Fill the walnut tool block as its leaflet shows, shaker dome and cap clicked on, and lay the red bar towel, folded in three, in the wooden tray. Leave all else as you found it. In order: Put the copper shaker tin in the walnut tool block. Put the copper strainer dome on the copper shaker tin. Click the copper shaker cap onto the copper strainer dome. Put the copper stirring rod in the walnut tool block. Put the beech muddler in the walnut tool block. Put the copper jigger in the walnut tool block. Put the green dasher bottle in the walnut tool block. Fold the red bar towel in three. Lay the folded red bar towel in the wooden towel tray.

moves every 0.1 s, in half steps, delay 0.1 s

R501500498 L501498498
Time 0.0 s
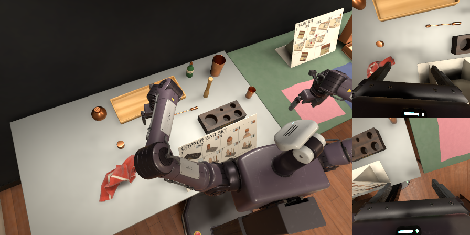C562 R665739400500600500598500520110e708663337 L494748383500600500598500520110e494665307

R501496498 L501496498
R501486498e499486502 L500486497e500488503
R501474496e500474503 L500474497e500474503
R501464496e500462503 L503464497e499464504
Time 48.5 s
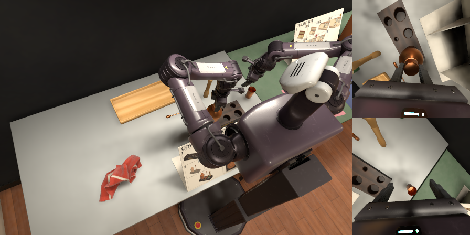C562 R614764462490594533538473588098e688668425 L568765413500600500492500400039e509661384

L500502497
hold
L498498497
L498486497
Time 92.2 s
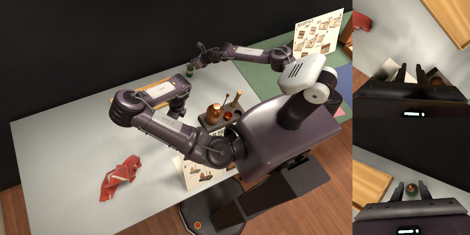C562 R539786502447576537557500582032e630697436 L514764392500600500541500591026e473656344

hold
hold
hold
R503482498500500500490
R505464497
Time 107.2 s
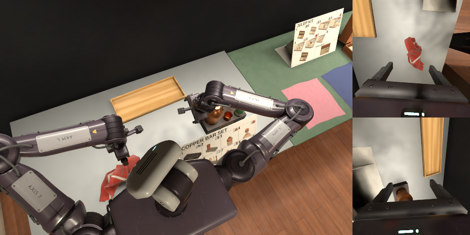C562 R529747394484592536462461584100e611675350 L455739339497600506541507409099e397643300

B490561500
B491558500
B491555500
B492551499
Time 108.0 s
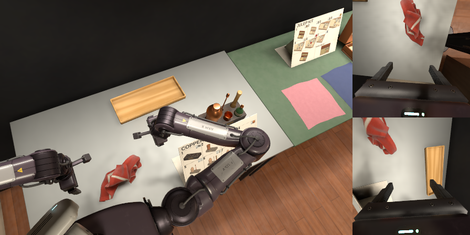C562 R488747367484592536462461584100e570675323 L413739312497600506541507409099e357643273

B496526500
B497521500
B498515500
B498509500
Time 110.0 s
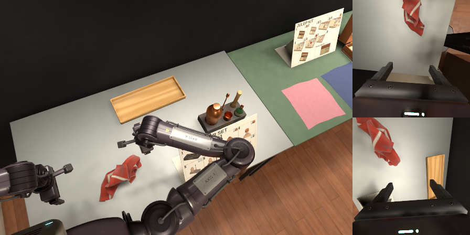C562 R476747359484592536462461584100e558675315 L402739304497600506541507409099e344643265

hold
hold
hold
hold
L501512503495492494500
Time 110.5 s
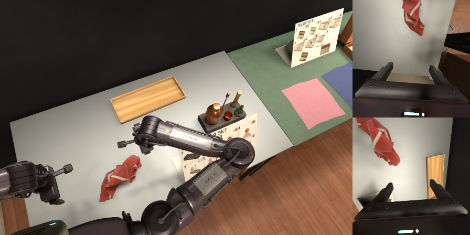C562 R476747359484592536462461584100e558675315 L402739304497600506541507409099e344643265

L505524510491484489494
L508532515488476486500
L510536516486472483486
L510536516484472483500
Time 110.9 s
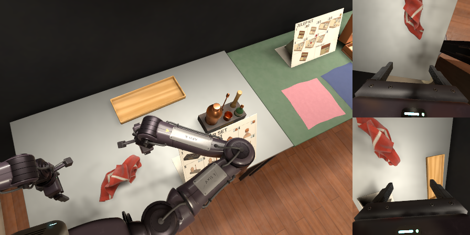C562 R476747359484592536462461584100e558675315 L403745307505600499553496416095e343648267

L510536516484472483488
L512536516485472481500
L510534516485472481492
L510532516484472483500
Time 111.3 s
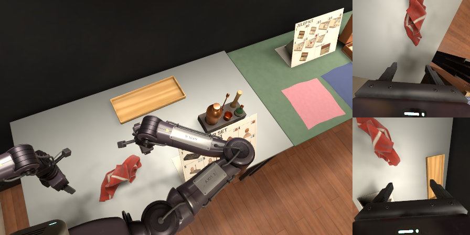C562 R476747359484592536462461584100e558675315 L406753311520597489568478430070e342657270

L510534516484472483491
L512534516487472481500e498538506
L511532518486472483492
L509532518484472483500
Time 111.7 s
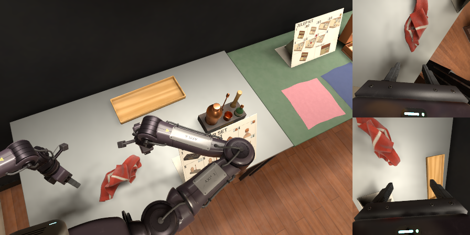C562 R476747359484592536462461584100e558675315 L408761316536592484577461450053e340666271

L512532516485472481492
L512532516485472481500
L511532518484470483492
L511532518484470483500
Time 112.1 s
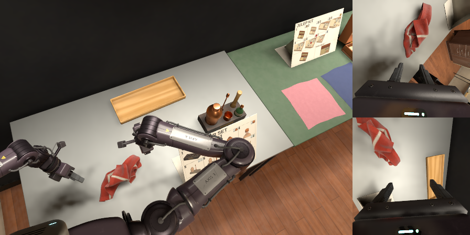C562 R476747359484592536462461584100e558675315 L411768320552584483579445473037e340676272

L512530516484472483497
L513530519486472483500
L513530519486472483500
L513530519485472481500
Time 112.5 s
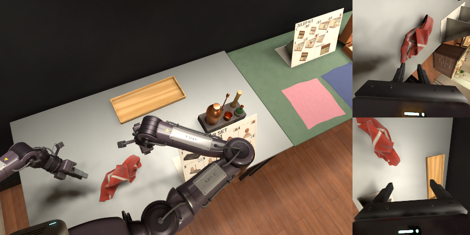C562 R476747359484592536462461584100e558675315 L414775325566574486575433497032e341687271

L515528519485472481500
L515528519484472483500
L517528520484470483500
L519528521486470483500
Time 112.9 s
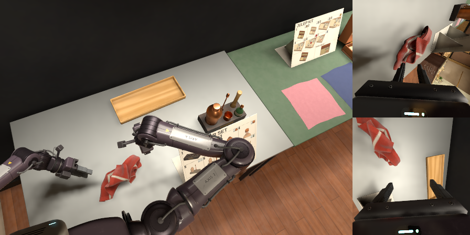C562 R476747359484592536462461584100e558675315 L417782330578563493563425521032e342698270

L519526521486472483500
L521524519484472483500
L523522520485470481500
L528522517485470481500
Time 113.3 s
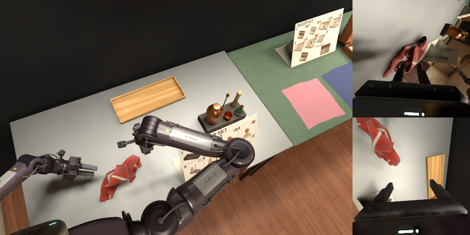C562 R476747359484592536462461584100e558675315 L422788335586551504545421542032e346708267

L531520516486472483500e522540490
L539522516490478486500
L548524515492484491500
L545522510495490494500
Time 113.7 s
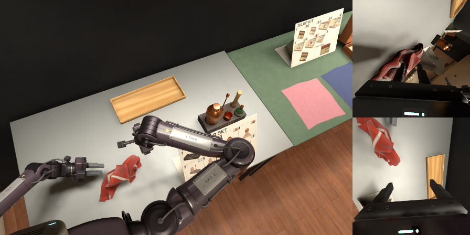C562 R476747359484592536462461584100e558675315 L430793339589542516526422557032e351718264

L536516507
L518506502
L505500497
hold
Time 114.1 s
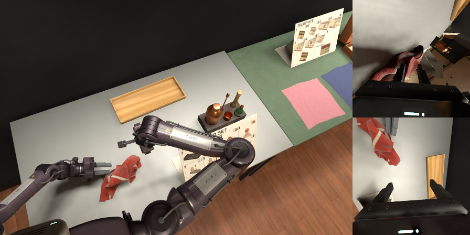C562 R476747359484592536462461584100e558675315 L437796341590541518523422559032e357722266

hold
L509504499
L522510503
L532512504
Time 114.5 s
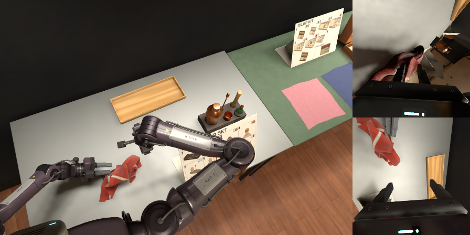C562 R476747359484592536462461584100e558675315 L438797341590541518523422559032e357722266

L536514505
L532514504
L525510501
L513504500
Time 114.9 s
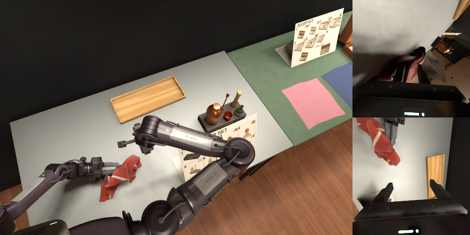C562 R476747359484592536462461584100e558675315 L446800343590541518523422558032e364725269

hold
hold
L499498496500500500468
hold
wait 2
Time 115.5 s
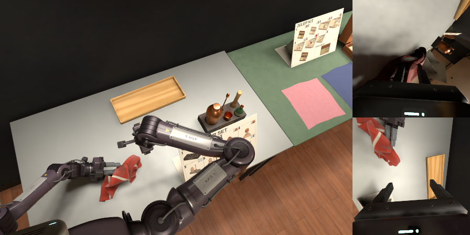C562 R476747359484592536462461584100e558675315 L447801343590541518524422559032e365725269

hold
hold
hold
hold
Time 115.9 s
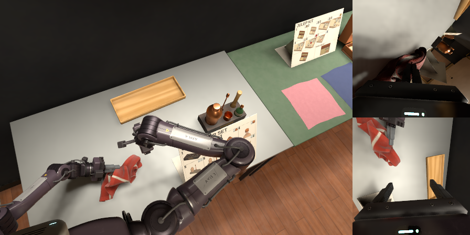C562 R476747359484592536462461584100e558675315 L447801343590541518524422559003e365725269

hold
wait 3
R499502496497500501500 L485490495
R502506494 L471482491501502504500
R502506494496498501500 L472472489504508514500
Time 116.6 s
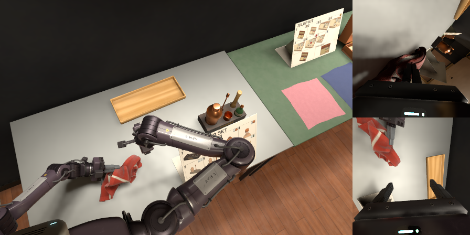C562 R476747359483592535463461584100e558675315 L446800343589541518524422559003e364725269

R500506494495498503500 L481464488505514525500
R500506494495500503500 L491464489507516532500e471448525
R502506492495500503500 L500466492506518533500
R502508492495498503500 L504466493506518533500
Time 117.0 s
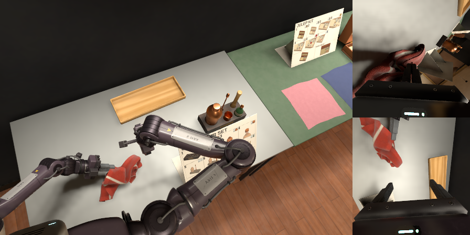C562 R476749358482593532462464585100e558675314 L441794341583555513541426553003e356717270

R502510492494498505496 L504466493506518533500
R502510492492498504500 L503466490506518533500
R503512490492498504500 L500466492509518532500
R501512490492498504500 L499466491509520532500
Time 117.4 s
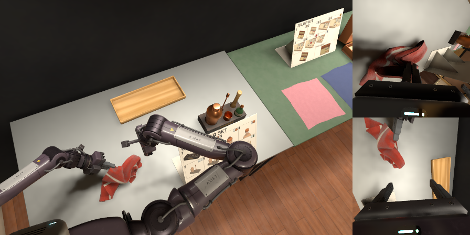C562 R477751357479594527462467587100e560676312 L442787340568573506565437543003e356706277

R501512490492498504500 L499464491507520532500
R502512492492498504500 L500462494509522530500
R504512493492498504497 L499464491511524526500
R503512490492498504500 L497462491509526524500e528444530
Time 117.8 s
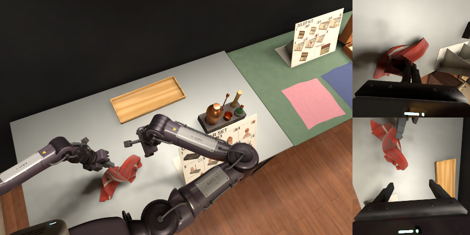C562 R478755356476595521462471588096e561676311 L442779339549587502584452527003e360695284

R501512490491498503500 L495462490509528524500
R503512490491500503500 L493462489510530520500
R503512490492498504500 L493462489511532518500
R501514490492498504500 L493462489512532516500
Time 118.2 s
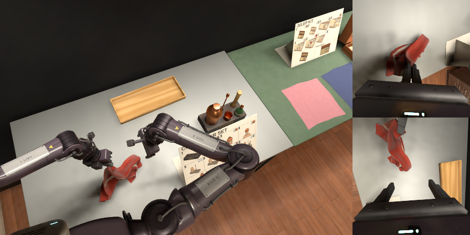C562 R479758355473595514462476589093e561677310 L441771337534594501594466505003e364684289

R503512490492498504496 L493464487510534514500
R502512492492498506500 L493466487510536509500
R502512492492498504500 L492466487510536507500
R503512490492498504500 L489468488508536507500
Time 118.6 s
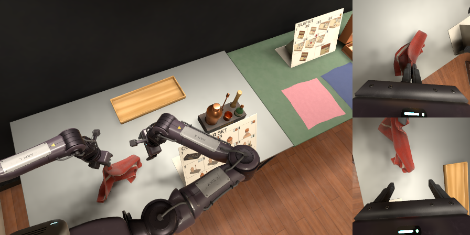C562 R479761353469595507461480590093e562677309 L440763335524597501595477478003e367675291

R501512490492498504500 L489468488509536505500e503464499
R503512490491498503500 L492468487509536505500e503460497
R503512490491498503497 L492468487509536505500
R503512490492500504500 L492468487509536505500
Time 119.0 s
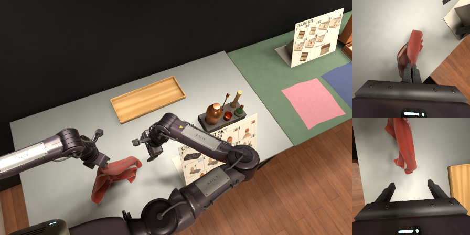C562 R480764352466594501460485590089e561678310 L438756333520598502586484451003e366667290

R502508492494500505500 L491466489509536505500
R502508492495498503500 L492468487508536507500
R500506494496498501500 L492468487508536507500
R500506494495498503500 L489468488509536505500
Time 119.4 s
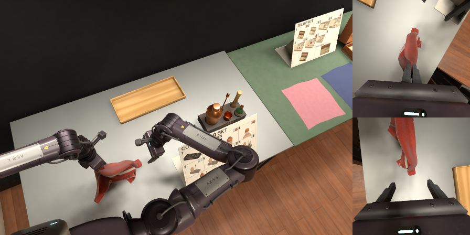C562 R481767351464593495460489591086e562678310 L436750331516599504569491429003e365660288

R500506494495500503497 L489468488507536504500
R502506494496500501497 L491472489507532504500
R502504494496498501500 L495476490507526504500
L498486493504516501500
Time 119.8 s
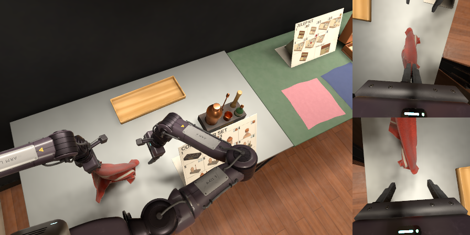C562 R481768350462592491459492591086e561679310 L434743329514599506548498413003e364654286

hold
L499498497500500500500
hold
hold
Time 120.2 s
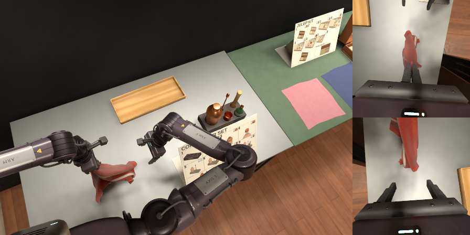C562 R481769350462592490458493591083e561679311 L434741329514599506542500409003e364653285

hold
hold
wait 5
R491512495503494497496
R480528496504484493488
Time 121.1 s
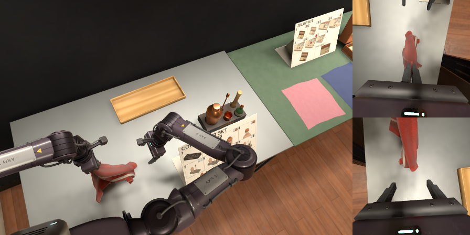C562 R481769350462592490459493591083e561679311 L434741329513599506542500409003e364653285

R470542497506476487500
R465550497507472483479e442510564
R464552495508468482500e434508565
R463550497510468482481
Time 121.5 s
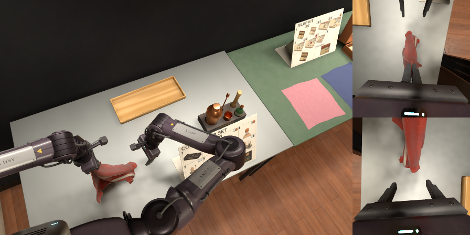C562 R476778350472595488444493582072e552681321 L434741329513599506543500409003e364653286

R464552495510468482500
R464552495510470482492
R463552497510470482500
R463550499509468484491
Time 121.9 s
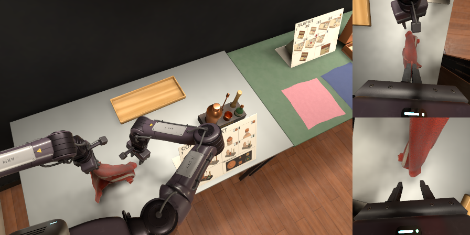C562 R468790349488599490425498566045e536685333 L434741329513599506543500409003e364653286

R463550497507468483500
R465552497507472483500
R473550498508480488500
R486546498504486493500
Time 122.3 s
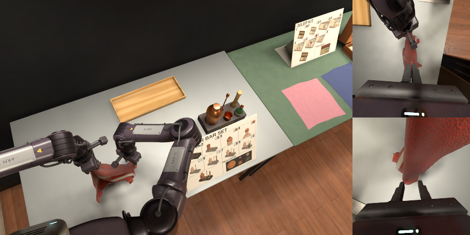C562 R460802350503600495412505546036e518690340 L434741329513599506543500409003e364653286

R496540499503494497500
R499530497
R501518496
R501510496500500500490
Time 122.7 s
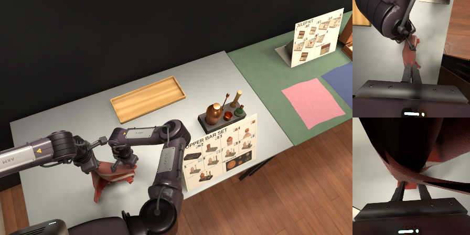C562 R458810350507600497409507541036e511695340 L434741329514599506542500409003e365653286

R501510498500500500490
R501510498500500500490
hold
R501510498501500503490
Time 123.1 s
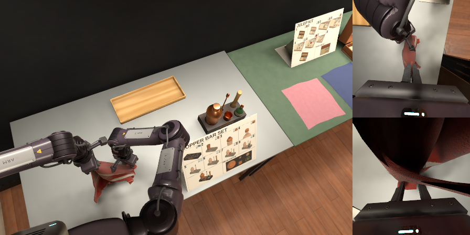C562 R458810350508600496409508541029e510695340 L434742329514599506542500409003e365653286

R501510498501500503490
R501510498501500503490
R501510498503502503490
hold
